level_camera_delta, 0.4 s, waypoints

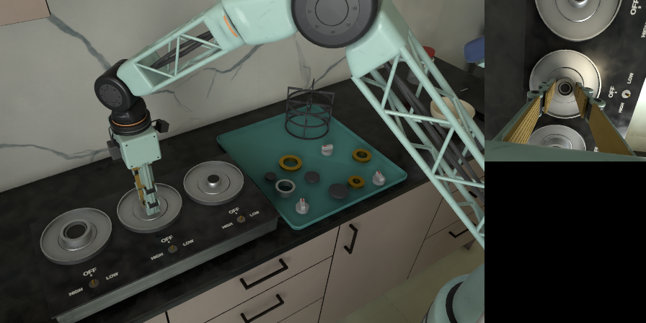R -251 770 754, 0 100 0, 49 0 -87, 46. Camera 1737, 0 65 76, 100 1 0

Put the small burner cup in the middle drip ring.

R500501500500500500517
